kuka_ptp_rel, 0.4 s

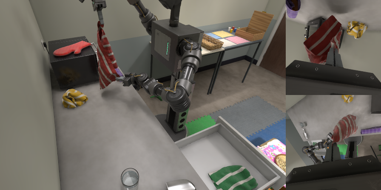R joints 146 0 -126 55 -73 78 151, 538 -44 1446, 0 38 -93, -2 -93 -38, 2. L joints 72 47 -103 131 12 -34 67, 503 54 1095, 60 -76 -24, 79 62 1, 2. Torso joints 807. Camera 766 1016 1739, -33 -70 -63, -90 43 0

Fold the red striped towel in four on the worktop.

R: PTP_REL {A1 -0.33, A2 3.94, A3 5.13, A4 6.70, A5 2.52, A6 -5.49, A7 -7.29}
R: GRIP(0.8)
L: PTP_REL {A1 8.33, A2 8.68, A3 -0.84, A4 -1.18, A5 -11.45, A6 17.52, A7 7.06}
L: GRIP(0.0)
